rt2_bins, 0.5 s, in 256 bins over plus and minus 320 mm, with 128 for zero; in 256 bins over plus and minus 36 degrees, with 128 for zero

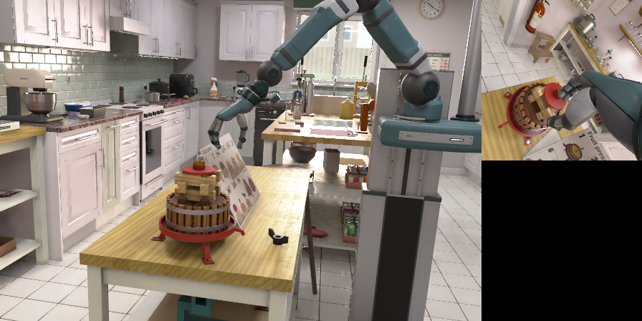R 338 -544 311, -3 -3 -100, 48 -88 1, 48, tips 15 15 124, 21 78 125, 4 78 125. Base. Camera 1544 -230 531, -95 -22 -21, -23 97 4

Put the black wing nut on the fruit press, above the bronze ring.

0 118 156 100 123 136 145 128 128 128 128 128 128 128 128 128 128 128 128 128
